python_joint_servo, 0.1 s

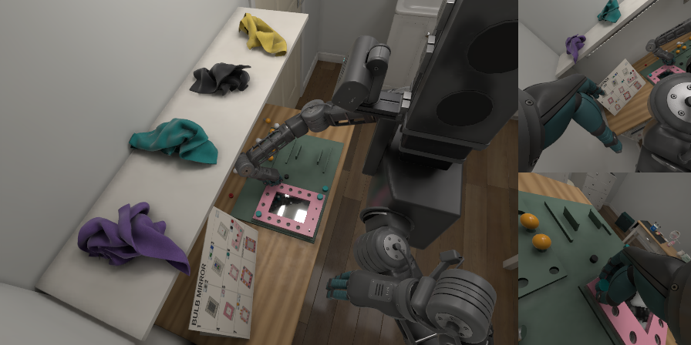R joints 63 9 -90 56 83 -106 -159, 484 -98 55, 1 0 -100, -88 -47 -1, 26, tips 15 26 124, 24 68 125, 6 67 126, -10 40 66. L joints 112 133 -24 138 142 -114 23, 72 374 574, 0 0 -100, -100 0 0, 96, tips 15 12 123, 21 -106 124, 4 -106 125, -13 -107 122. Torso joints 661. Base. Camera 159 537 1250, 28 -47 -84, -93 -36 -11
right.servo_j([1.108, 0.161, -1.571, 0.971, 1.453, -1.855, -2.767])
right.gripper.move(0.026)
right.move_thumb(0.015, 0.026, 0.124)
right.move_index(0.024, 0.068, 0.125)
right.move_middle(0.006, 0.067, 0.126)
right.move_ring(-0.010, 0.040, 0.066)
left.servo_j([1.955, 2.326, -0.418, 2.410, 2.476, -1.990, 0.400])
left.gripper.move(0.096)
left.move_thumb(0.015, 0.012, 0.123)
left.move_index(0.021, -0.106, 0.124)
left.move_middle(0.004, -0.106, 0.125)
left.move_ring(-0.013, -0.107, 0.122)
torso.move(0.661)
base.move(0.000, 0.000, 0.000)

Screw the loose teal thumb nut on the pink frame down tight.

right.servo_j([1.107, 0.162, -1.568, 0.970, 1.455, -1.855, -2.761])
right.gripper.move(0.020)
right.move_thumb(0.015, 0.030, 0.125)
right.move_index(0.024, 0.064, 0.126)
right.move_middle(0.007, 0.061, 0.126)
right.move_ring(-0.010, 0.040, 0.065)
